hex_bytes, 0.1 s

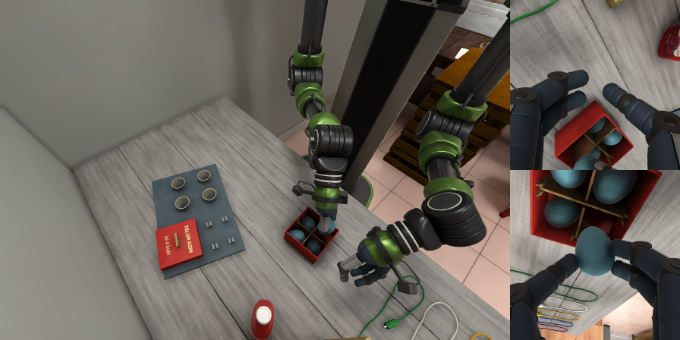R 194 591 264, 23 96 -16, 34 8 94, 29, tips 0 -24 145, 12 22 146, -12 22 146. L 219 568 123, -27 94 -23, -96 -29 -6, 14, tips 0 16 145, 12 -15 146, -12 -15 147. Base. Camera 702, 0 80 60, 100 0 0

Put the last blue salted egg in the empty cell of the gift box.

8058038157F17A47EDE32800800800800800800800800800800800800800800800E28800800800800800800800800800800800800
